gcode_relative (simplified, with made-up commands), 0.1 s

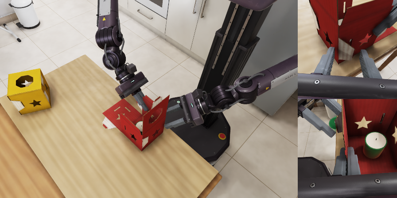R 422 -31 838, 0 82 -57, 100 1 1, 1. L 401 55 829, 70 -50 -50, -58 -81 -1, 45. Base. Camera 763 289 1495, -45 -41 -79, -72 70 5

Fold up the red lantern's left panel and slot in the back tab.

T1 G91 G1 X0.0 Y0.0 Z0.0 A0.0 B0.0 C0.0 S0.0
T2 G91 G1 X2.2 Y1.5 Z0.2 A0.0 B0.1 C0.5 S44.9
